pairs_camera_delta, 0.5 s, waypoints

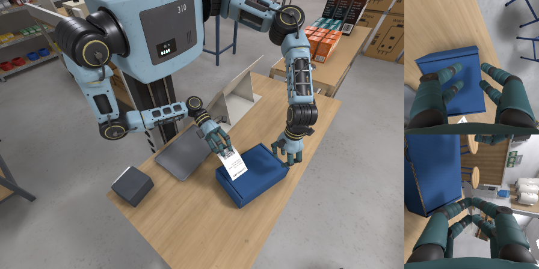R 88 64 716, 55 80 -24, 18 -40 -90, 0, tips 19 -5 130, 19 7 130, -19 7 131, -19 -6 130. L 314 92 731, 7 69 72, 37 66 -66, 30, tips 19 23 131, 19 -23 131, -19 -23 131, -19 23 131. Base. Camera 1566, -6 -67 -74

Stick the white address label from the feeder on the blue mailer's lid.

R: position x=+87 y=-6 z=-3 rotation rx=+0.0 ry=+2.8 rz=+1.8 thumb thumb_x=+0 thumb_y=+4 thumb_z=-2 index index_x=+0 index_y=-8 index_z=-3 middle middle_x=+0 middle_y=-11 middle_z=-5 ring ring_x=+0 ring_y=+7 ring_z=-3 | L: position x=+1 y=+0 z=+0 rotation rx=+0.1 ry=+0.0 rz=+0.0 grip=-1 thumb thumb_x=+0 thumb_y=+0 thumb_z=+0 index index_x=+0 index_y=+1 index_z=+0 middle middle_x=+0 middle_y=+0 middle_z=+0 ring ring_x=+0 ring_y=+0 ring_z=+0 | base forward=+0 left=+0 turn_left=+0.0
